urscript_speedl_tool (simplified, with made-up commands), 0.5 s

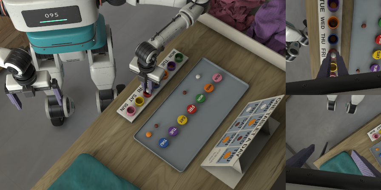R -387 1279 677, 0 100 0, 99 0 11, 128. L -23 1502 853, 0 100 0, 87 -1 -49, 17. Base. Camera 1562, -3 88 48, 100 3 0

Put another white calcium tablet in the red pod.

right: speedl(in_tool([0.000, 0.000, 0.000, 0.00, 0.00, 0.00]), a=5)
right: rq_move(0)
left: speedl(in_tool([0.001, -0.002, 0.013, 0.00, 0.00, 0.00]), a=5)
left: rq_move(191)
set_base([0.000, 0.000, 0.000])
